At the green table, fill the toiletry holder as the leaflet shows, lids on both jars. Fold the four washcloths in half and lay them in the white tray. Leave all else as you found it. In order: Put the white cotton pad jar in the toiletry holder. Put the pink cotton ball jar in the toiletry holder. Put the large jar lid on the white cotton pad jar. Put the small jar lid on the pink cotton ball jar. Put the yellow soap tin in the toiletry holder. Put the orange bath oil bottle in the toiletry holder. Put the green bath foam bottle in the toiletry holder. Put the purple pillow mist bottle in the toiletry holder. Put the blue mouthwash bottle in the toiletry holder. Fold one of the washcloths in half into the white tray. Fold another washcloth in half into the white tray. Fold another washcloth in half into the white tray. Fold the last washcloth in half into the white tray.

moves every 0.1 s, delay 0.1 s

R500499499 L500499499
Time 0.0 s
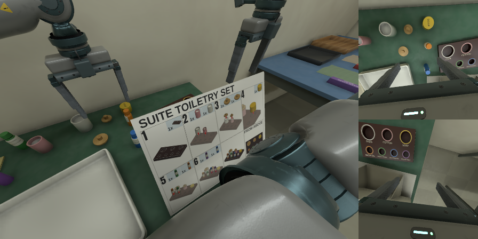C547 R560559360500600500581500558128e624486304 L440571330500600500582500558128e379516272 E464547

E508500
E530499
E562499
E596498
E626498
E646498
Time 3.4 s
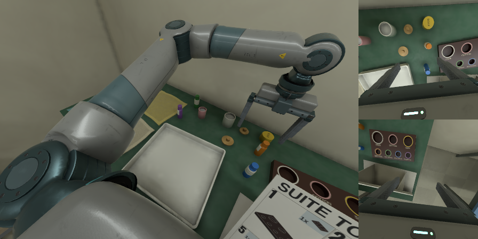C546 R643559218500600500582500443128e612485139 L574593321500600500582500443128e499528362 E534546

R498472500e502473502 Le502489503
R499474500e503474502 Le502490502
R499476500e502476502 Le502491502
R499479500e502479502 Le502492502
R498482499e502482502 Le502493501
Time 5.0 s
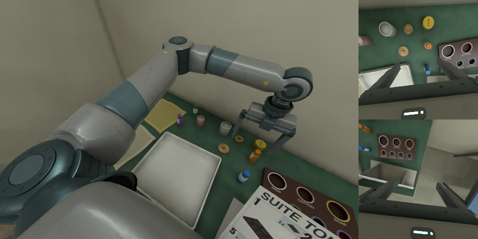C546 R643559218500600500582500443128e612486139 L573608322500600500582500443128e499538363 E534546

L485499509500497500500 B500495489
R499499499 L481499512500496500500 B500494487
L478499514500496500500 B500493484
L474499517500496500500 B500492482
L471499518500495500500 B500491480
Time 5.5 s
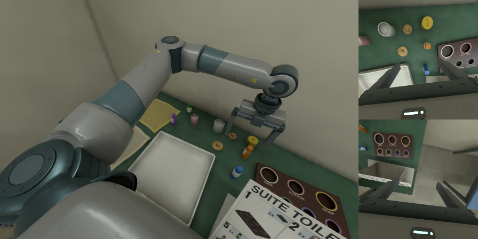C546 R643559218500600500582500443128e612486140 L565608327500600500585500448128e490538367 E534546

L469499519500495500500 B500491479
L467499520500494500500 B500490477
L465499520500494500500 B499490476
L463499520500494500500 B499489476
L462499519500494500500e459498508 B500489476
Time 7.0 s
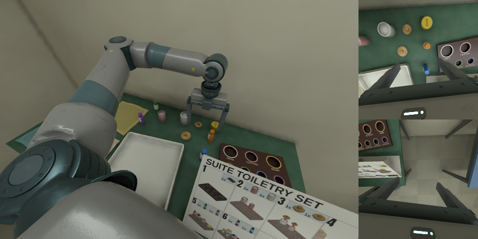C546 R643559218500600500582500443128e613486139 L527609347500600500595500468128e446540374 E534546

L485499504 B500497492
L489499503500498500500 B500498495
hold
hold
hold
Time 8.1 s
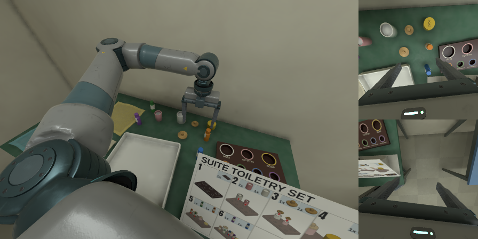C546 R643559218500600500582500443128e613486139 L522610352500600500595500469120e440542373 E534546

L481517540500502500500
L478519546500503500492
L476520551501503500500
L475521552501504500493
L476521552501504500500e478508495
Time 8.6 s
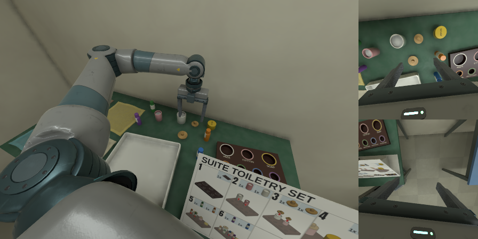C546 R643559218500600500582500443128e613486139 L514617370500600499594500466098e429547372 E534546

L476521551501503500494
L479518547501503500500
L481515541
L485512531501502500500
L489509522
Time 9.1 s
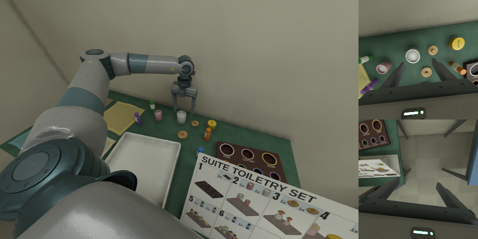C546 R643558218500600500582500443128e613486139 L506624388500600499592500462092e423549370 E534546

L493505512
L497502505501500500497
L499500501500500500497
hold
hold
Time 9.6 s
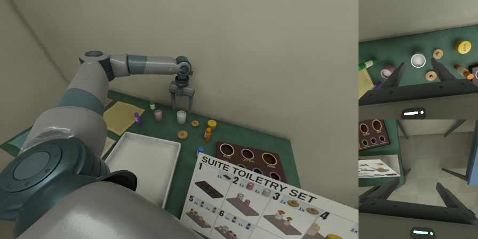C546 R643558218500600500582500443128e613486139 L505626392500600500592500461089e423550370 E534546

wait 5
L499498499
hold
hold
L499506499501500500496
L499515499
L499527498500500500494
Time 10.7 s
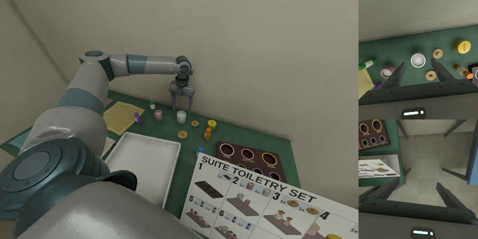C546 R643558218500600500582500443128e613486139 L505626391500600500592500461085e423551370 E534546

L499533499
L499532499500500499494
L498526499
L498516499
hold
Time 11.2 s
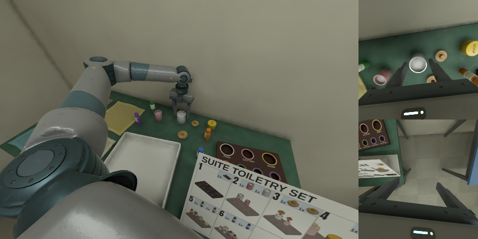C546 R643558218500600500582500443128e613486139 L505638391500600500592500461073e423556370 E534546

hold
L500500499500501500494
hold
L500499499500500500494
hold
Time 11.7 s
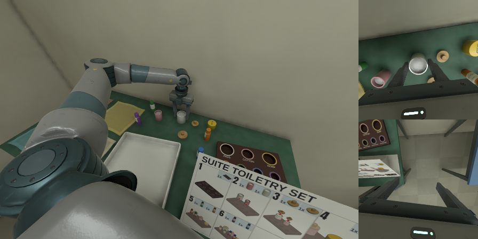C546 R643558218500600500582500443128e613486139 L505640391500600500592500461061e423557370 E534546

L499499499500500500494
hold
L499499499500500500494
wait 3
L500492499
L500483499
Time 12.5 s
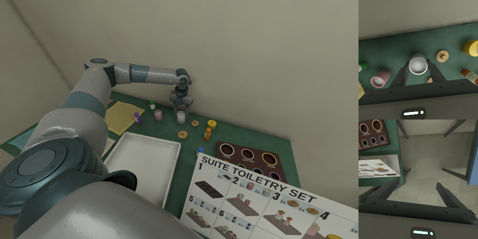C546 R643558218500600500582500443128e613486139 L504640391500600500592500461058e423557370 E534546

L501469498e501484501
L502457496
L505446493
L510442488
L520447478
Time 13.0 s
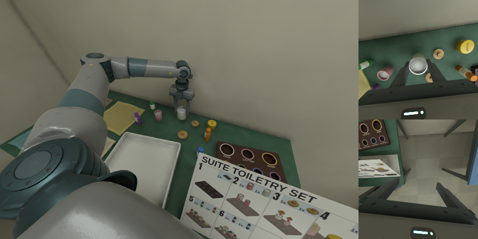C546 R643558218500600500582500443128e613486139 L506625390500600500592500461058e423549370 E534546

L530457469
L538473460
L544485456e542490509
L546493454e546491508
L547497453
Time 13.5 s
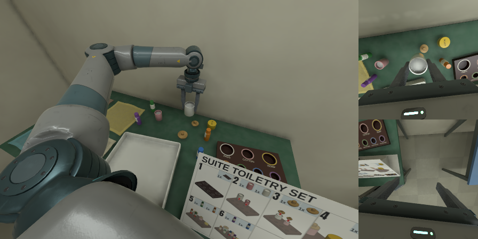C546 R643559218500600500582500443128e613486139 L519613376500600500592500461058e436544373 E534546

L546499453
L547498453
L547497453
L547498453
L547498453500500500500e560495496
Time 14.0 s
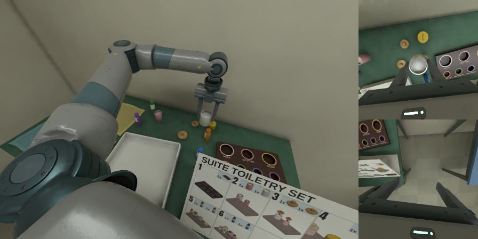C546 R643559218500600500582500443128e613486139 L538612357500600500592500461058e457543374 E534546

L546499453
L545502455
L542507457
L534517465
L525526474
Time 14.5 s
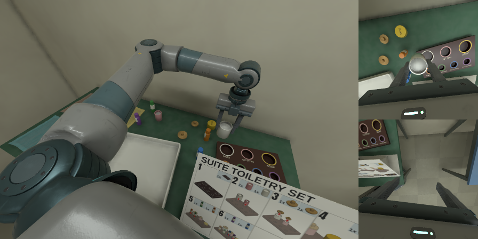C546 R643559218500600500582500443128e612486139 L557613339499600501592501461058e480543371 E534546

L514534484
L507537492
L502533497
L500526499
L499515499
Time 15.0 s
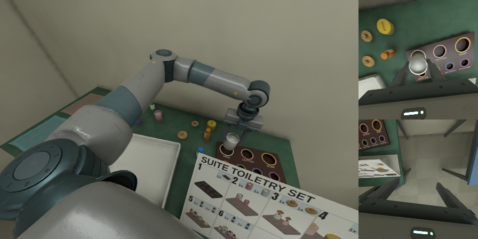C546 R643559218500600500582500443128e612486139 L563627334500600500592500461058e486551369 E534546

hold
hold
L498499500
hold
hold
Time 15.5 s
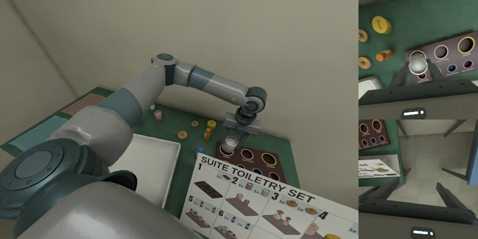C546 R643559218500600500582500443128e612486139 L562630334500600500592500461058e486553369 E534546

L499499500
hold
L499499500
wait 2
L498504500
L498510500
L498516500
L499518500
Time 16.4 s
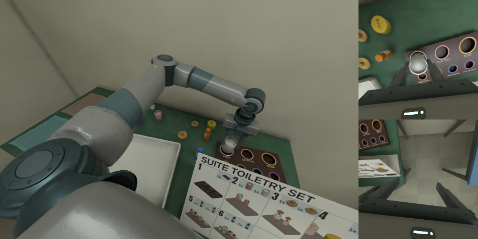C546 R643559218500600500582500443128e612486139 L562633334500600500592500461058e486554369 E534546

L498518499
L498516499e502507499
L498511500
hold
hold
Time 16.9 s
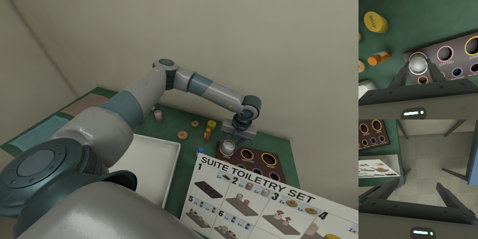C546 R643559218500600500582500443128e612486139 L562639334500600500592500461058e486557369 E534546

hold
hold
L499501500500500500516
hold
hold
hold
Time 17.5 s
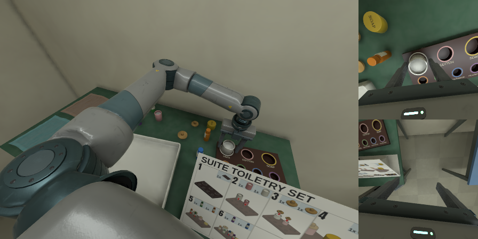C546 R643559218500600500582500443128e612486139 L562639334500600500592500461074e486557369 E534546

L498499499
hold
hold
hold
L499491500
L499482500
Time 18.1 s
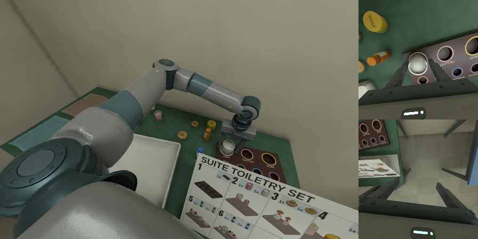C546 R643559218500600500582500443128e612486139 L562639334500600500592500461074e486557369 E534546

L499469500
L499459500
L495453502
L489452506
L475461514
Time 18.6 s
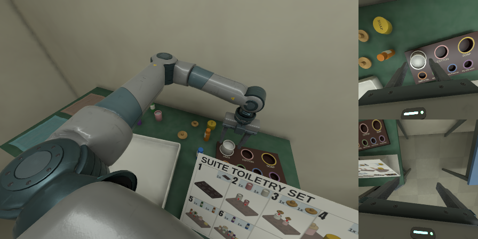C546 R643559218500600500582500443128e612486139 L562626334500600500592500461074e484548370 E534546

L462473523
L450486531
L444494535499500500497e436497510
L442499536e435500507
L442500536e433501504
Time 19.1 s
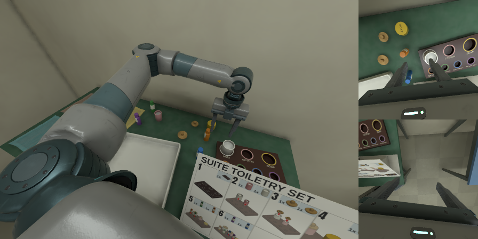C546 R643559218500600500582500443128e613486139 L543617346501600500592499461071e462545374 E534546

L442500536e436501500
L441500537
L441500537
L441500537
L441500536
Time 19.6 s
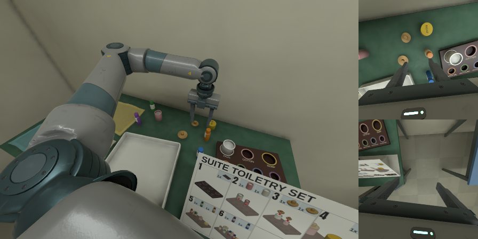C546 R643558218500600500582500443128e612486139 L522616360501600499592499461071e435545373 E534546

L442501536501500500497e443503486
L442500536e444501483
L442500536e449502482
L442501536500500501500e452502481
L442500536
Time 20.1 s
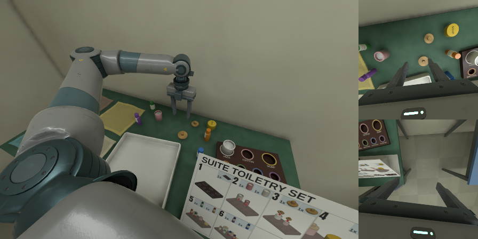C546 R643559218500600500582500443128e613486139 L497617377501600500592499461068e412547366 E534546

L442501536
L442501536
L445505534
L449512531
L461522524
